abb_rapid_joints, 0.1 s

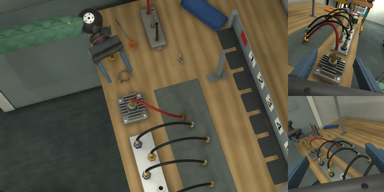R joints 2 20 -20 132 -121 55 -27, 580 3 1074, 43 87 -22, 89 -45 -3, 110. L joints -23 42 21 104 -61 75 -83, 527 509 938, 37 -89 -26, -92 -38 1, 70. Torso joints 829. Camera 580 -157 2430, 1 36 -93, 99 -12 -3
T_ROB_R: MoveAbsJ [2.0,19.8,-20.2,132.0,-121.0,54.7,-27.4], vmax, fine, tool0;
T_ROB_R: g_MoveTo 110.0;
T_ROB_L: MoveAbsJ [-22.5,42.1,21.3,103.9,-60.6,74.5,-83.3], vmax, fine, tool0;
T_ROB_L: g_MoveTo 69.6;
Set_torso [828.7];

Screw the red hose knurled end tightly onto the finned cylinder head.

Stop;
